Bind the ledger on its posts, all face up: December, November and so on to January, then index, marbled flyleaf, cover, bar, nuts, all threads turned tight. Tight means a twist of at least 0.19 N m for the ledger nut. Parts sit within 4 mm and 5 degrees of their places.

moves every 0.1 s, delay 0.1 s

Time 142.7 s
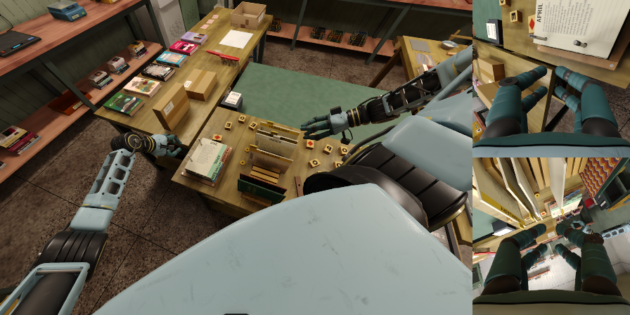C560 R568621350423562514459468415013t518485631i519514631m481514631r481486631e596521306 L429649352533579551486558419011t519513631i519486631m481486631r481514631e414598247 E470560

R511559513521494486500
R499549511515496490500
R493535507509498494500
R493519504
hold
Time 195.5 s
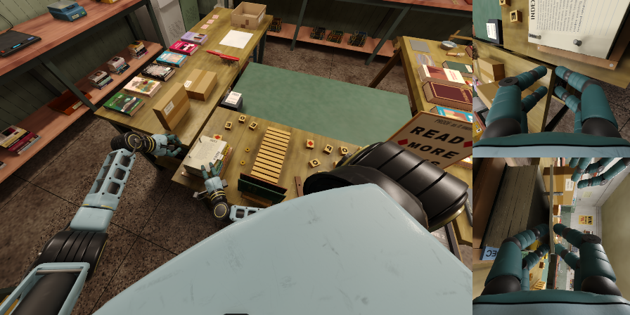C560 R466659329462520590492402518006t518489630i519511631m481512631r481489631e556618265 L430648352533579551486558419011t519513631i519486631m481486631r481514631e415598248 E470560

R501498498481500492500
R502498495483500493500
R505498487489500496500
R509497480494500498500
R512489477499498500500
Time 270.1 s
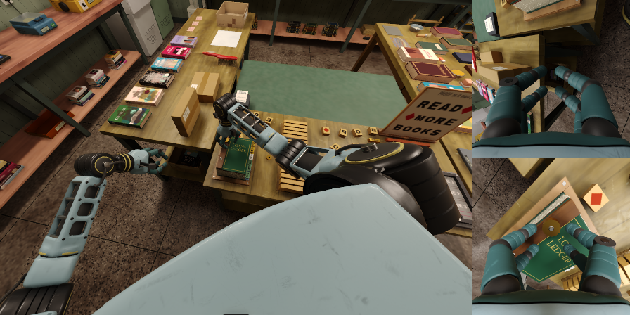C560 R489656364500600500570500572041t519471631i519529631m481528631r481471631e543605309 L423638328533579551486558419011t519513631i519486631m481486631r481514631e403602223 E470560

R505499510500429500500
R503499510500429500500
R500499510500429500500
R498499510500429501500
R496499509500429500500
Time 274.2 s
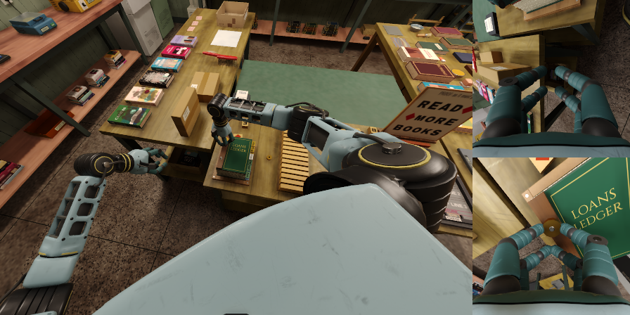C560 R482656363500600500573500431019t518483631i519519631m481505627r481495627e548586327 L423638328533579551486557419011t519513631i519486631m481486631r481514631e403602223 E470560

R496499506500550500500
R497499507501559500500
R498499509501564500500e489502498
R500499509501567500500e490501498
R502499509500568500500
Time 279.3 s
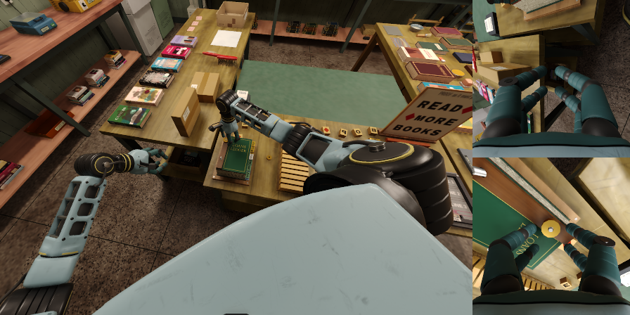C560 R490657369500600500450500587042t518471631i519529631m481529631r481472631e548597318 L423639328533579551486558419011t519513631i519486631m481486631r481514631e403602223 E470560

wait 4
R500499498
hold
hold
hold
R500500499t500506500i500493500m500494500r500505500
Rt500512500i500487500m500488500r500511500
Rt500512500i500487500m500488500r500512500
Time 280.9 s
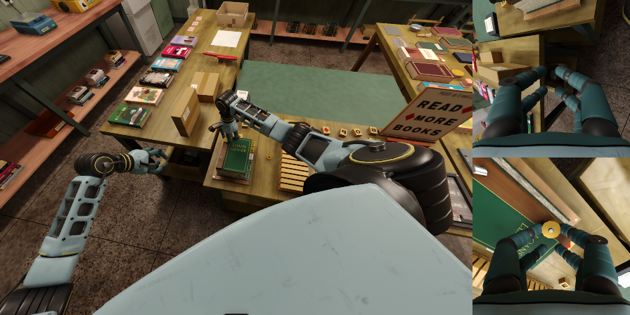C560 R489657369500600500449500586020t518482631i519518631m481509628r481490627e547597318 L423638328533579551486558419011t519513631i519486631m481486631r481514631e403602223 E470560

Rt500531483i500457470m500472480r500528480
R500498499500502501500t500530484
R501498499500504501500m500473480
R501498498500508500500r500527480
R501498497500513500500
R501498496500518500500
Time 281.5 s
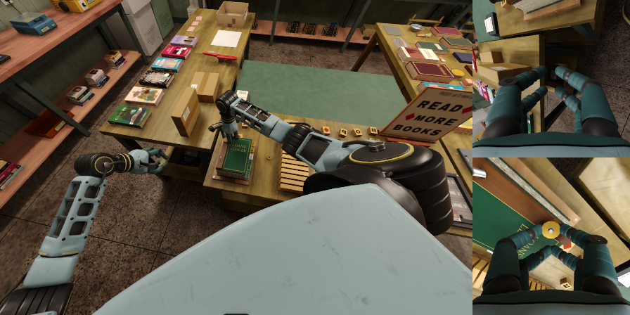C560 R490657369499600500452500588019t518482630i519517630m481505626r481495626e547597318 L423638328533579551486557419011t519513631i519486631m481486631r481514631e403602223 E470560

R502498496500521500500
R502498496500522500500
R501498496500522500500
R501498496500518500500
R501498497500514500500
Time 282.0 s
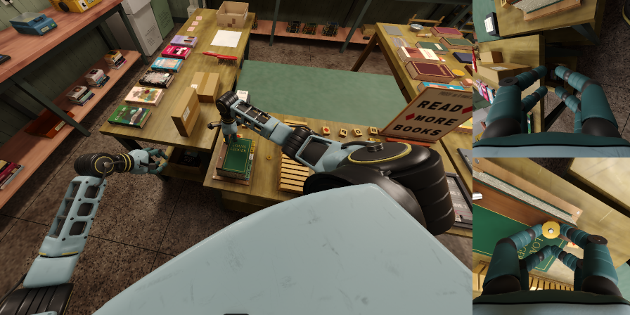C560 R490657368500600500478500598019t518482630i519517630m481505626r481495626e547599316 L423638328533579551486557419011t519513631i519486631m481486631r481514631e403602223 E470560

R501498497500510500500
R501498498500508501500
R500498498500508501500
R500498498500508500500
R500498497500508500500
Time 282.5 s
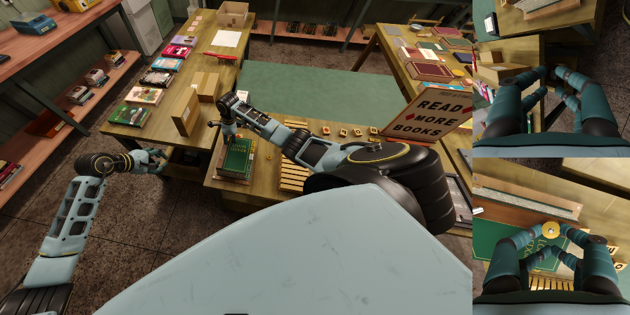C560 R490657367499600500494500600019t518482630i519517630m481505626r481495626e548600315 L423639328533579551486557419011t519513631i519486631m481486631r481514631e403602223 E470560

R500498497500508500500
R501498497500508500500
R501498498500508500500
R501498497500508500500
R500498497500509500500
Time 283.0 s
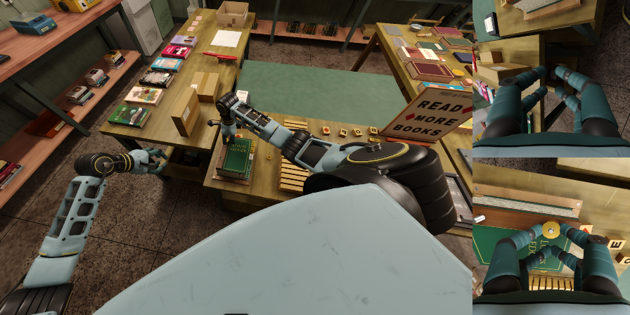C560 R490657366500600500505500600019t518482630i519517630m481505626r481495626e547600314 L423639327533579551486557419011t519513631i519486631m481486631r481514631e403602223 E470560

R500498497500512501500
R500498496500517501500
R500498495500521500500e498501498
R499498495500523500500
R499498495500523500500
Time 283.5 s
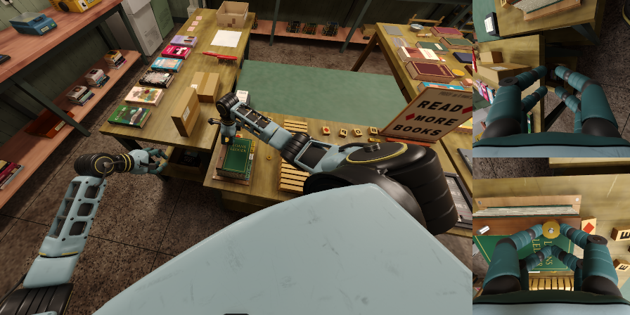C560 R490657365500600500524500597019t518482630i519517630m481505626r481495626e547602313 L423639327533579551486557419011t519513631i519486631m481486631r481514631e403602223 E470560

R499498495500523501500t501530484i499456469
R499498495500523500500
R498498495500523500500
R498498495500522500500i499457469
R498498495500522500500i499457469
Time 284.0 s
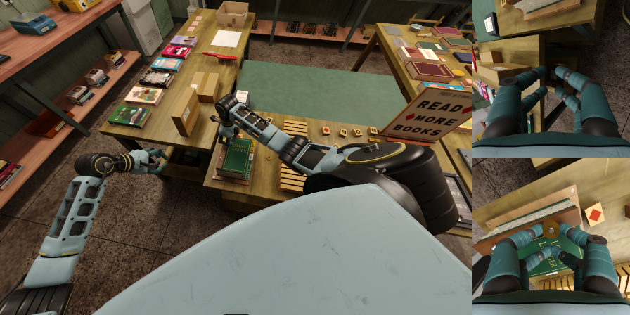C560 R489657364500600500554500584019t518482630i519517630m481505626r481495626e545603311 L423639327533579551486557419011t519513631i519486631m481486631r481514631e403602223 E470560

R498498496500518501500i499456469
R499498497500513500500i499456469
R499498497500509500500i499456469
R499498497500508500500i499456469
R499498497500508501500i499456469
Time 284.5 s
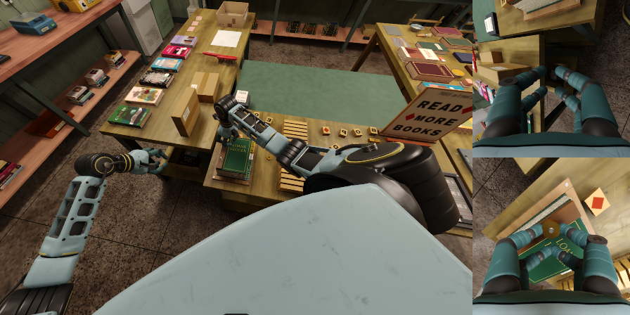C560 R489657363500600500573500569019t518483630i519517631m481505626r481495626e544604309 L423639327533579551486557419011t519513631i519486631m481486631r481514631e403602223 E470560

R499498497500508501500i499456469
R499498497500508500500i499456469
R499498497500508500500i499456469
R499498497500508500500i499456469
R499498497500508500500i499456469
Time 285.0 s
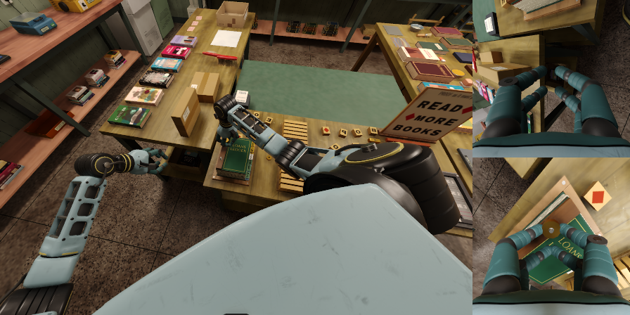C560 R488657363500600500580500560019t518483630i519518631m481505626r481495626e543605308 L423639327533579551486557419011t519513631i519486631m481486631r481514631e403602223 E470560

R499498497500507500500i498456469
R499498497500508500500i498456469
R498498497500512501500i498456469
R497498497500517501500i498456469
R497498496500521501500i498456469
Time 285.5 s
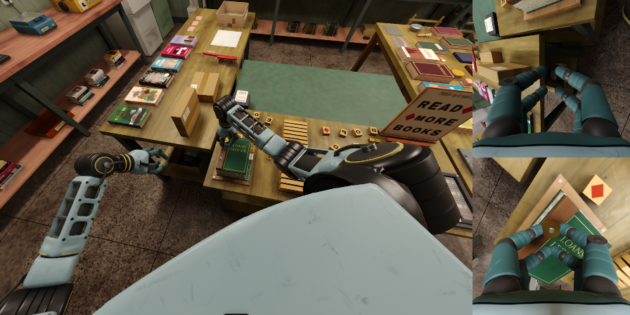C560 R488657362500600500587500550019t518483630i519518631m481505626r481495626e542605308 L423639327533579551486557419011t519513631i519486631m481486631r481514631e403602223 E470560

R496498496500523500500i498456468
R496498497500523500500i498456468
R496498497500523500500i498456468
R496498497501523500500i498456468
R496498498501522500500i498456468e494500499
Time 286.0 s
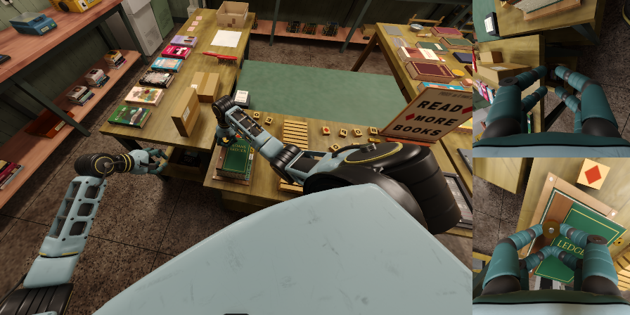C560 R487657362500600499598501521019t518483630i519518631m481505626r481495626e539606306 L423639327533579551486557419011t519513631i519486631m481486631r481514631e403602223 E470560

R497498498500518500500i498456468e495500500
R500499498500500500500i498456468
Ri498456468
Ri498456468
Ri498456468
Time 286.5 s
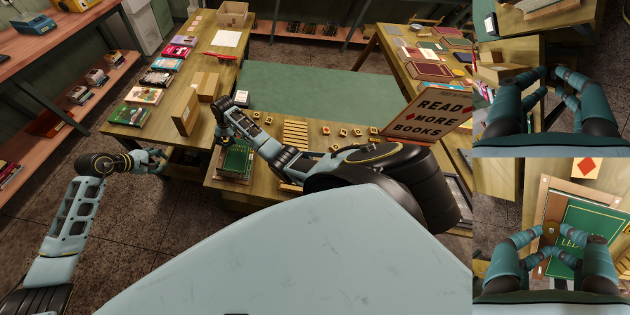C560 R486657362500600500600500508019t517482630i519518631m481505626r481495626e538606305 L423638327533579551486557419011t519513631i519486631m481486631r481514631e403602223 E470560

Ri498456468
Rt501528486i498457471m500474481r500526481
Rt501514494i499477489m500486492r500514492
Rt500499500i500501500m500501500r500499500
Rt500498500i500502500m500502500r500498500
Rt500496500i500504500m500504500r500496500
Rt500490500i500509499m500514502r500486502
Rt501489501i500510500m500517504r500483504
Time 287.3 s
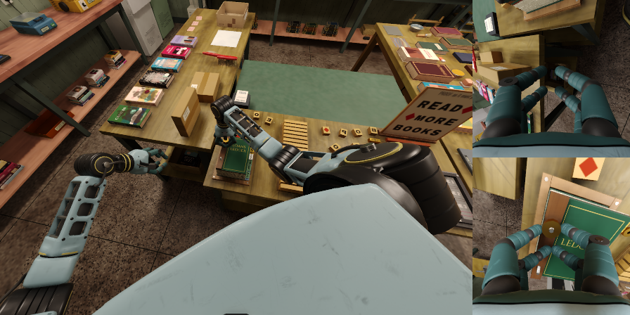C560 R486657362500600500600500509025t517480630i519521631m481508626r481492626e538607306 L423638328533579551486558419011t519513631i519486631m481486631r481514631e403602223 E470560

Rt501494501i500507500m500516504r500484504
Ri500502501m500511503r500489503
Rm500507501r500493501
Rr500496501
R501495499
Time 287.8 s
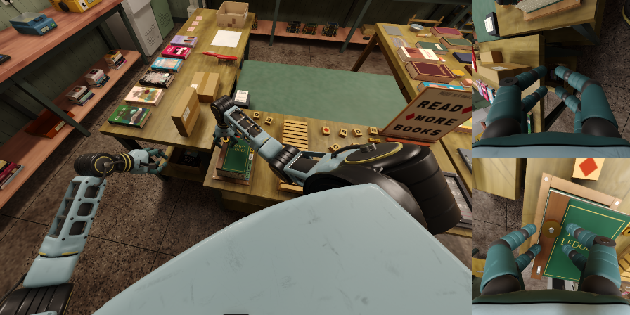C560 R486657362500600500600500509042t518471631i519529631m481526631r481474631e538607306 L423638328533579551486558419011t519513631i519486631m481486631r481514631e403602223 E470560

R502489499501499500500
R506479500502491502500r500499500
R511471501505480505500
R519472502507468509500
R525481504508457513500
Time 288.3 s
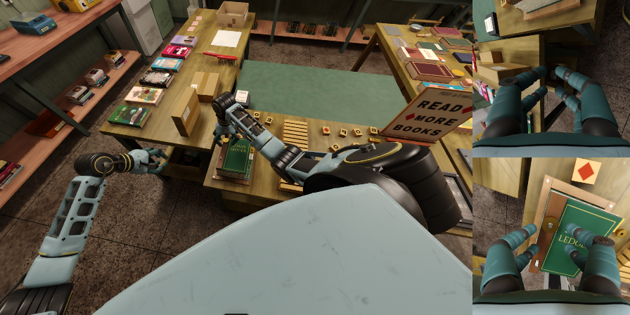C560 R487652362498600502598502517042t518471631i519529632m481528631r481471631e541607306 L423638328533579551486558419011t519513631i519486631m481486631r481514631e404602223 E470560

R530493504507449515500
R533501503506445515500
R536504501504443513500
R538503500503441511500
R540502497502440507500
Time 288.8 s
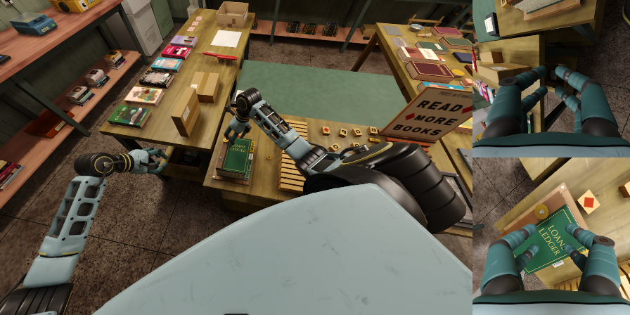C560 R498648364476597502562514577041t518471631i519529632m481528631r481471631e560607305 L423638328533579551486558419011t519513631i519486631m481486631r481514631e403602223 E470560

R542501494502439504500
R544501491503438502500
R546499489505437501500
R547499488507436501500
R547498486508436502500
